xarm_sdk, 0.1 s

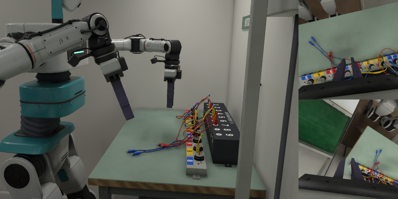R 397 -288 1030, 32 12 -94, -34 94 0, 22. L 497 193 943, -2 4 -100, 9 100 4, 22. Base. Camera 551 -1053 1251, -12 97 -22, 99 12 1
right.set_servo_cartesian([397.2, -287.6, 1029.5, 179.8, 20.0, -160.3])
right.set_gripper_position(146)
left.set_servo_cartesian([497.1, 193.3, 943.0, 177.6, -1.5, 175.1])
left.set_gripper_position(147)
base.move(0.0, 0.0, 0.0)

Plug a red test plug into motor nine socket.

right.set_servo_cartesian([397.1, -287.6, 1029.2, 179.7, 20.0, -160.3])
left.set_servo_cartesian([491.2, 143.2, 915.9, 178.1, -9.1, 174.5])
base.move(0.0, -0.1, 0.0)
